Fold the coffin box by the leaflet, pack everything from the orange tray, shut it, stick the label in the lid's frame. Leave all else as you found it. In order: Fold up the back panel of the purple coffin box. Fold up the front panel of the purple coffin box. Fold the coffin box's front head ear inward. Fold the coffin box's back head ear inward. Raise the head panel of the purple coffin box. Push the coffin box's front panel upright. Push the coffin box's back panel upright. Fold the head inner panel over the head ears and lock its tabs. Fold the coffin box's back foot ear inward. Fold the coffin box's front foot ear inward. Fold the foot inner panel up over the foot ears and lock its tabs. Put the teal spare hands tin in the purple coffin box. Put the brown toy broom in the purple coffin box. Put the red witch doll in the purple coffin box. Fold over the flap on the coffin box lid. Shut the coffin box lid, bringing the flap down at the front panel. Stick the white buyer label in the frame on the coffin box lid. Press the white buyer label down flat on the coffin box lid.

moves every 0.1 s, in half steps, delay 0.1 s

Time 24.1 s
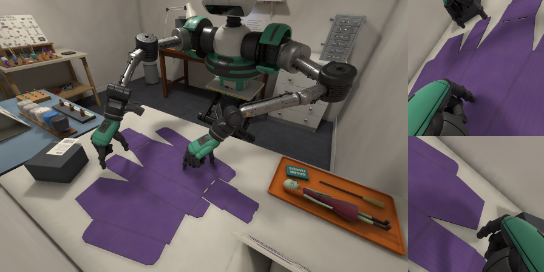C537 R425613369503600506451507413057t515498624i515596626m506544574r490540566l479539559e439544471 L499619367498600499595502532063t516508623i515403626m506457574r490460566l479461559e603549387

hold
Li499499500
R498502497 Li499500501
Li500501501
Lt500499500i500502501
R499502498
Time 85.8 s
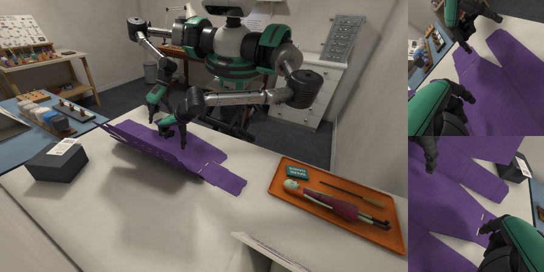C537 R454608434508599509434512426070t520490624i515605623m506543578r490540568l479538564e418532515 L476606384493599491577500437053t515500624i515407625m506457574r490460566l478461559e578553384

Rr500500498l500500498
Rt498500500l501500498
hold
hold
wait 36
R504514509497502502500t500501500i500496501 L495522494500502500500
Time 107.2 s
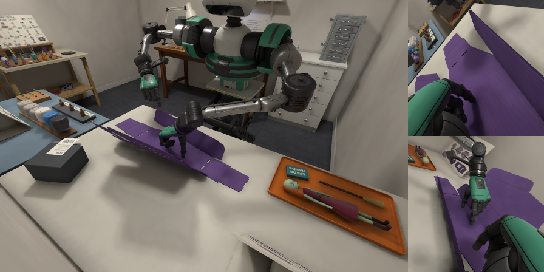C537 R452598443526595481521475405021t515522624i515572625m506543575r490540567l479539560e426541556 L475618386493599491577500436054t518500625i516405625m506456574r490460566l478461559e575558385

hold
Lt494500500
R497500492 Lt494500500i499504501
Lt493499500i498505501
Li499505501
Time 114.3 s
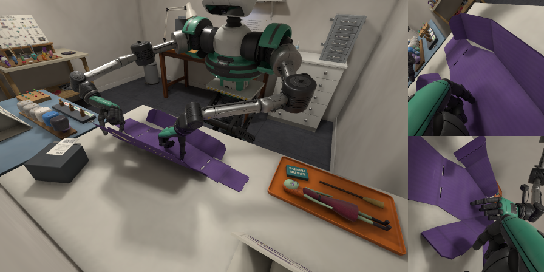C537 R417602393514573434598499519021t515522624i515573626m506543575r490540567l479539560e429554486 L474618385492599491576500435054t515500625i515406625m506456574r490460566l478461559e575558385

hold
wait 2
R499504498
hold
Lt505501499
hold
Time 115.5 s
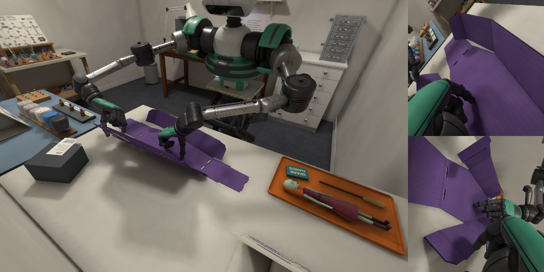C537 R419608395514574434598499520021t515522624i515573626m506543575r490540567l479539560e428557489 L474618385492599491576501435054t515500624i515406625m506456574r490460566l478461559e575558385

R512534513507510502500 Lt505501501
R513518510512520503500 Li501503501
R513504508517528502500 Lt505500501
R512498506518532501500i500499499e480478540 Li501503500
R514494505521532502500t502503500
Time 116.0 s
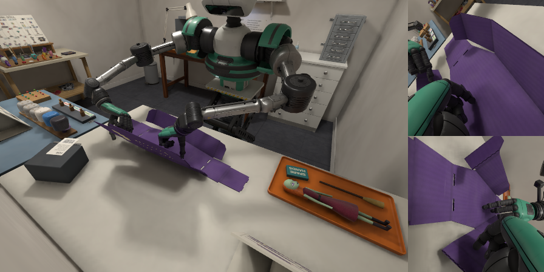C537 R422612398501580440600501502024t513519624i515573626m506543575r490540567l479539560e423556499 L474618385492599491576500435054t515500624i515406626m506456574r490460566l478461559e575558385

R514494502521534502500t503504500 Li501503500
R513494500520534503500t502506499i500494499m500500499r500500499
R513494498520534503500t503516497i501485497m500500497r500500497l500500498
R513492498520534503500t504527493i503475493 Lt505499500
R512492499521534502500t504532490i504470489m500500497r500500497l500500497 Li501504501
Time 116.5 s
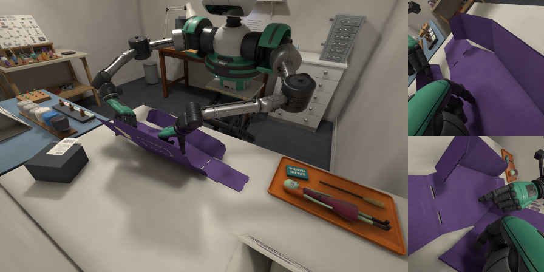C537 R424609400484589457597505475010t515527623i516561623m506543572r490540564l479539558e420549504 L474618385492599491576500435054t515501624i515406625m506456574r490460566l478461559e575558385

R513492500519536498500t502520495i502485495m500500497r500500497
R514492499515536494500t502511498i500499501m500500497r500500497l501501497e497472502
R516492498512536489500t502504500i498509505m500500497r500500497e496474505
R516494498512534486500t502501500i498512505m500500497r500500497l501501498 Lt505498501
R514494499512536486500t502499500i498513505m500500497l500500498
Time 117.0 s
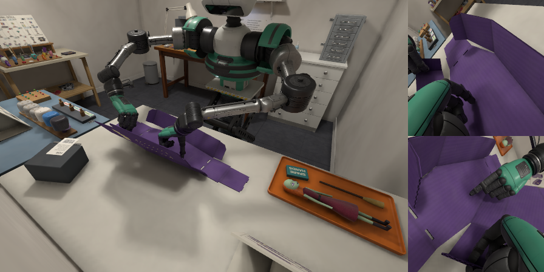C537 R426607402478594473586505450000t514532623i518550620m506544568r490540561l479540555e420543505 L474618385492599491576501435054t515501624i515407625m506456574r490460566l478461559e575558385

R513494500512536486500t502498501i498511504m500500497r500501498l500500498
R511492502510536487500t502498501i499509503m500501498l500501499
R510492500510536487500t502498501i499507502m500500501r500502500l500500501
R510492500510536490500t502499500i499506501m500500503r500501502l500500502 Lt505498500
R513492500510536490500t501499500m500500504r500500503l500499503e501470502 Li502505501
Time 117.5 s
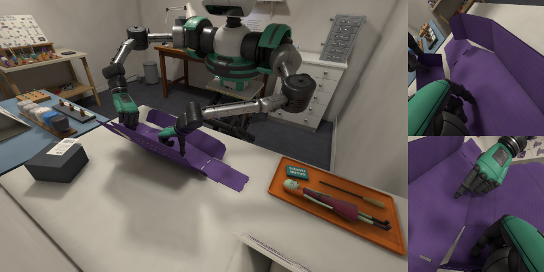C537 R430605404484598489565502424013t514526624i516563625m506544567r490541559l479540554e419539507 L474618385492599491576500435054t515500625i515406625m506456574r490460566l478461559e575558385

R517492500511536494500m500500503r500499503e503462498
R522492499512538499500i499503500m500500503r500499503l500499502e505458494
R523492498511538502500t501500500e506462488
R522492499512538503500m500500502l501500502
R522494499514538502500i500501501m500500502r499500501
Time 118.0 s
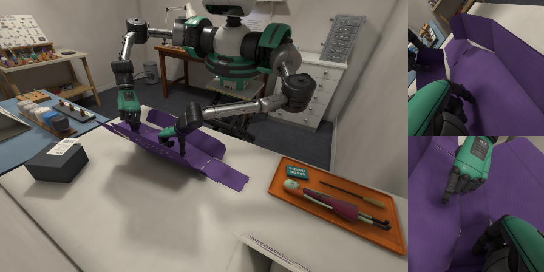C537 R435602406484599501541507409016t513524624i515566624m506544571r491540563l478539557e420530505 L474618385492599491576500436054t515500624i515406625m506456574r490460566l478461559e575558385

R522494499511536502500 Li501506501
R513498498506524501500r500500501l500500501 Lt505497501
R503502498502512503500
R494510492500510510500m500500501r500500501
R490516487498512517500t502501500
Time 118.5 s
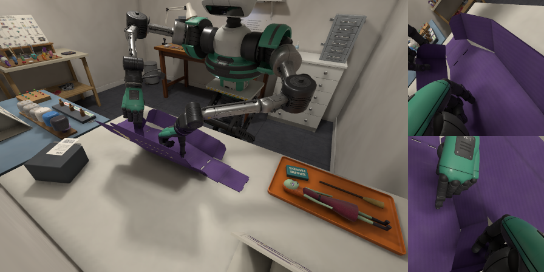C537 R438601406481598509520513403017t512523624i516567625m507543572r490540564l479539558e422525502 L474618385492599491576500435054t515500624i515406625m506456574r490460566l478461559e575558385

R487522480492506519500t503501500i499501500 Li501507502
R485524476488496517500
R488526474488486514500
R495524474488480511500 Li502507501
R500518480492484506500
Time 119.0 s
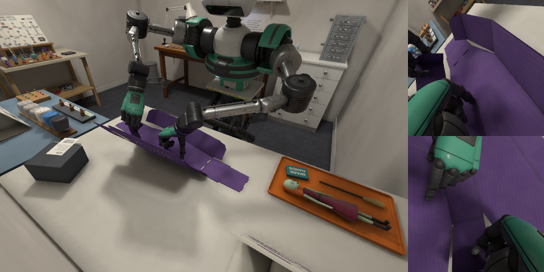C537 R435605402469595501521508403019t510519624i516564625m507543573r490540565l479540559e423526500 L474618385491599491576501435054t515500624i515407626m506456574r490460566l478461559e575558385

R500510490496490501500 Li502506500
R485500504499484498500e496496515
R473496510499472498500
R469492508496466498500t503502500i500504500m500500501r500500501l500500501 Lt505496501
R475496503494464499500i500505500
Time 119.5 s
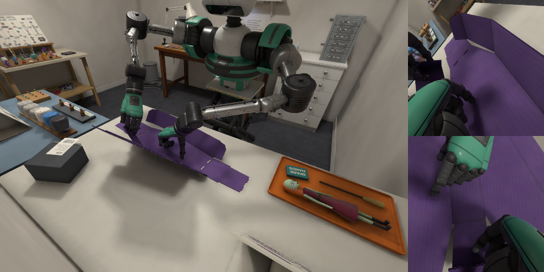C537 R431605402469595491541505409019t515522624i515568625m507544573r490540565l479539559e421527504 L474618385492599491576500436054t515500624i515406625m506456574r490460566l478461559e575558386

R479496498494462499500r500500501
R480494497494464499500
R488472501497472500500 Li501507501
R494448509499480498500e496494525
R491436524501488494500
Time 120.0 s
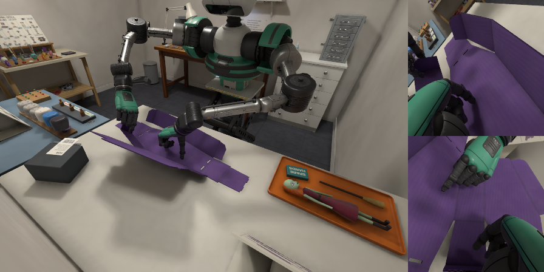C537 R428601403473594480562501422021t515522625i515572625m507544574r490540566l478539559e419532510 L474618385492599491576500436054t515500625i515406625m506456574r490460566l478461559e575558386

R479442543504496489500
R463472565510500483500 Li501508501
R453498577512500476500
R446516585514498472500
R446518585514498472500e500518550
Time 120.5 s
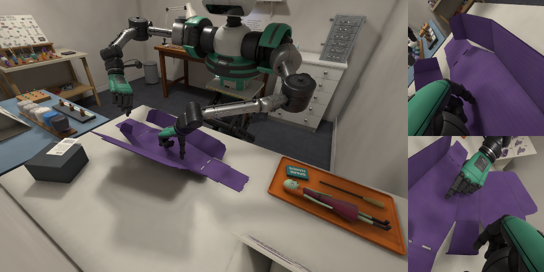C537 R420592420489598485565496424021t515522625i515572625m507544574r490540566l478539559e418534525 L474618385492599491576500435054t515500625i515406625m506456574r490460566l478461559e575558386

R447518587514498472500 Lt504495500
R451516579514500475500
R468514551511500482500
R486508518 Lt505495501
hold
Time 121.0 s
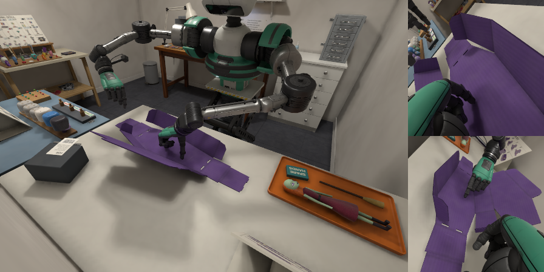C537 R412595436506600493565491424021t515522625i515572625m507544574r490540566l478539559e418537532 L474618385492599491576501435054t515500624i515406625m506456574r490460566l478461559e575558386

hold
Lt505494501
Rt499496501i499505501 Li502509501
Rt499486502i499516502
Rt500475500i500526500
Rt501472498i501527497
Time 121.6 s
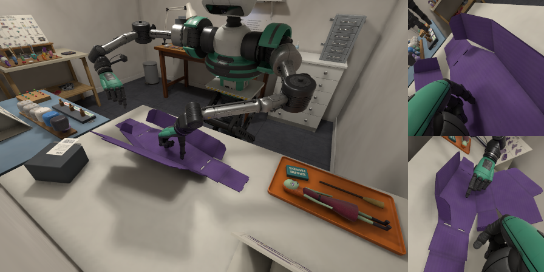C537 R412595436506600494565492424035t514513626i514583627m507544574r490540566l478539559e418537532 L474618385492599491576500436054t515500624i515406625m506456574r490460566l478461559e575558386

Rt501479497
hold
Ri500503499
hold
Lt505493501
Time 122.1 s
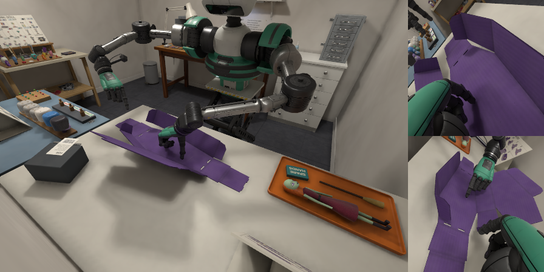C537 R412595436506600494565492424071t515488623i515605624m507544574r490540566l478539559e418537532 L474618385492599491576500436054t515500624i515406625m506456574r490460566l478461559e575558386

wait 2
Li501510501
hold
R498506497500498500500t500504501i500489502
R496516498500494500500t500510501i500483500
R494526499499490498500t500513501i500483496
R493532500499490498500t500512499
R493532500499490498500t499511494i499497495
R494530499499490498500t500510498i500492497 Lt505492501
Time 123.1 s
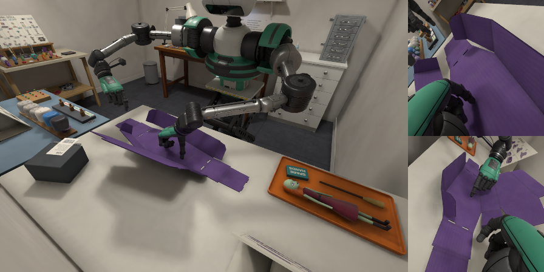C537 R411601437508599493570490430043t515507622i515586619m507544574r490540566l478539559e418539530 L474618385492599491576500435054t515500624i515406625m506456574r490460566l478461559e575558385

R494530499499488498500t500498501i500499498
R494530499499488498500t500499498 Li502511502
R493530500500490497500t500506499i500497500
R493530500499490498500t501520499i502484498m500500497r500500497l501500498
R496530501499490498500t500499498i500502500m499500500r500500501l501500500e498508484
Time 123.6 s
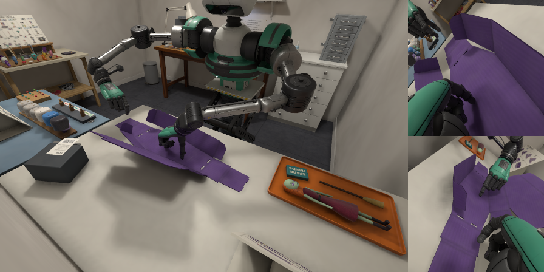C537 R410608438510599493577488437027t516517622i516574618m507544573r490540564l479539559e418543526 L474618385492599491576501436054t515500624i515406626m506456574r490460566l478461559e575558386

R494530499499490498500t499495496m500500501r500500501e498506481
R494530499499490498500t499490496m500500502
R493530500499488498500 Li502511501
R496526501499490498500
R496516498
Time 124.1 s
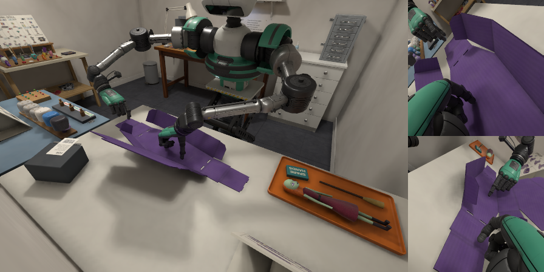C537 R409614438512599492581486444041t515508618i515585618m506544574r490540566l479539559e418545522 L474618385492599491576501436054t515500624i515406626m506456574r490460566l478461559e575558385

Li501511500
hold
hold
R500522497 Lt505491501
R503542498
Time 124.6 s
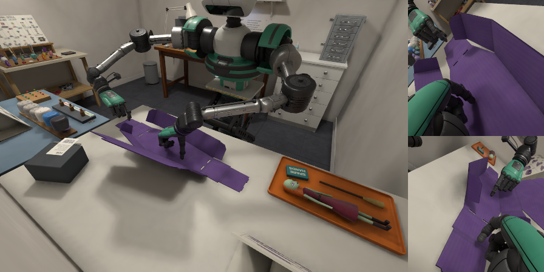C537 R409617439512599492582486444042t515508618i515585618m506544574r490540566l479539559e418546521 L474618385492599491576500435054t515500624i515406625m506456574r490460566l478461559e575558385

R503546498 Li502512501
R502532496
R502526496
Lt505491501
hold
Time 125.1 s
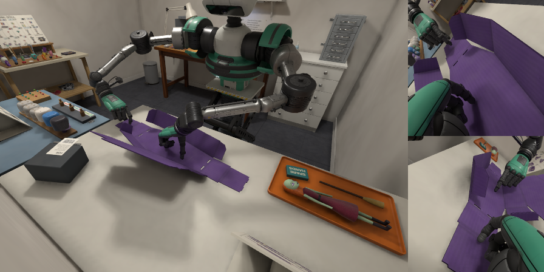C537 R409620438510599492582488444041t516509616i515585618m506544574r490540566l479539559e418548520 L474618385492599490576500436054t514500624i515407625m506456574r490460566l478461559e575558385

Li502512502
Rt498499501
R506522495
R513518490 Lt506491501
R518516487t498499502
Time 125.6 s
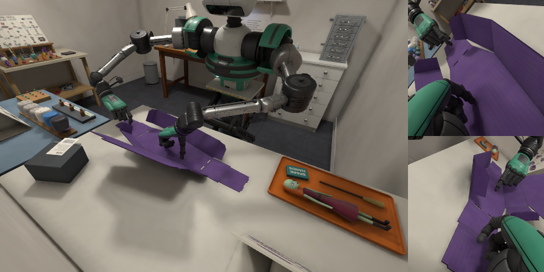C537 R410620438509599493582488443042t515507617i515585618m506544574r490540566l479539559e418547521 L474618385491599491577501436053t514500624i515407626m506456574r490460566l478461559e575558385

R521514484
R521512484e500500490
R521512484t499502501
R516510485
Rt500505500 Lt506491501i502512501
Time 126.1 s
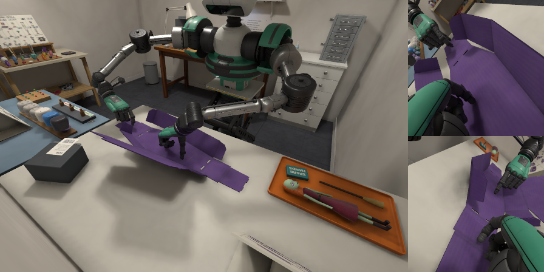C537 R413619435510599493582488444046t514503619i515585618m506544574r490540566l479539559e418546520 L474618385491599491576501436053t515500624i515407626m506456574r490460566l478461559e575558385

R508508494
R506498495t500507499
R505488494500500497500t501508498
R507478492502500499500t501509498
R510472490505500504500t501509497
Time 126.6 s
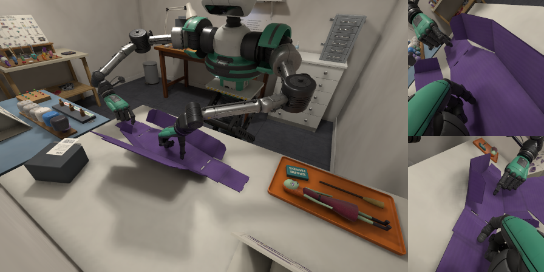C537 R413617436509599494582489443045t514505619i515585618m506544574r490540566l479539559e418545520 L474618385492599491576501435054t515500624i516407626m506456574r490460566l478461559e575558385

R518470484510498513500t501509497
R526474481516498521500t502510497
R529480479519498526500 Lt505490501i501510501
R529490479522498526500t501510497e503464473 Lt505489501
R527494480523498528500e504464465
